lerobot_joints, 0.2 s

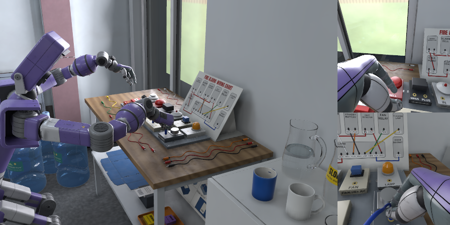R joints 117 40 -74 80 56 -58 80, 733 -156 879, 23 46 -86, 91 -42 1, 0, tips 16 38 125, 17 54 126, 6 45 63, -10 43 56. L joints 129 52 -70 80 70 -62 65, 714 259 1012, 30 -47 -83, -90 -42 -9, 7, tips 15 -31 125, 16 -62 126, 6 -44 74, -10 -40 66. Torso joints 264. Base. Camera 63 -1528 1552, 42 83 -36, 90 -44 1
{"right_j1.pos": 117.1, "right_j2.pos": 39.8, "right_j3.pos": -74.2, "right_j4.pos": 80.2, "right_j5.pos": 55.7, "right_j6.pos": -57.9, "right_j7.pos": 79.6, "right_grip.pos": 0, "right_thumb_x.pos": 16.1, "right_thumb_y.pos": 38.4, "right_thumb_z.pos": 124.6, "right_index_x.pos": 16.6, "right_index_y.pos": 53.7, "right_index_z.pos": 125.8, "right_middle_x.pos": 6.3, "right_middle_y.pos": 44.9, "right_middle_z.pos": 62.9, "right_ring_x.pos": -10.1, "right_ring_y.pos": 42.8, "right_ring_z.pos": 55.8, "left_j1.pos": 128.5, "left_j2.pos": 51.6, "left_j3.pos": -69.9, "left_j4.pos": 80.3, "left_j5.pos": 70.0, "left_j6.pos": -62.2, "left_j7.pos": 64.7, "left_grip.pos": 7, "left_thumb_x.pos": 14.9, "left_thumb_y.pos": -31.2, "left_thumb_z.pos": 124.8, "left_index_x.pos": 15.6, "left_index_y.pos": -62.3, "left_index_z.pos": 125.9, "left_middle_x.pos": 6.3, "left_middle_y.pos": -44.0, "left_middle_z.pos": 73.7, "left_ring_x.pos": -9.9, "left_ring_y.pos": -40.0, "left_ring_z.pos": 66.1, "t1.pos": 263.9, "forward.pos": 0.0, "left.pos": 0.0, "turn_left.pos": 0.0}

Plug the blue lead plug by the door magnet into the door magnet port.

{"right_j1.pos": 116.8, "right_j2.pos": 39.5, "right_j3.pos": -76.1, "right_j4.pos": 79.3, "right_j5.pos": 55.8, "right_j6.pos": -56.6, "right_j7.pos": 80.0, "right_grip.pos": 1, "right_thumb_x.pos": 17.1, "right_thumb_y.pos": 55.0, "right_thumb_z.pos": 118.7, "right_index_x.pos": 19.3, "right_index_y.pos": 36.3, "right_index_z.pos": 118.6, "right_middle_x.pos": 6.3, "right_middle_y.pos": 44.9, "right_middle_z.pos": 62.7, "right_ring_x.pos": -10.1, "right_ring_y.pos": 42.6, "right_ring_z.pos": 56.0, "left_j1.pos": 128.5, "left_j2.pos": 51.4, "left_j3.pos": -69.9, "left_j4.pos": 79.9, "left_j5.pos": 70.1, "left_j6.pos": -62.2, "left_j7.pos": 64.5, "left_grip.pos": 7, "left_thumb_x.pos": 14.3, "left_thumb_y.pos": -30.5, "left_thumb_z.pos": 124.8, "left_index_x.pos": 15.6, "left_index_y.pos": -62.2, "left_index_z.pos": 125.9, "left_middle_x.pos": 6.3, "left_middle_y.pos": -44.1, "left_middle_z.pos": 73.5, "left_ring_x.pos": -9.9, "left_ring_y.pos": -39.8, "left_ring_z.pos": 66.4, "t1.pos": 263.6, "forward.pos": 0.0, "left.pos": -0.2, "turn_left.pos": 0.0}
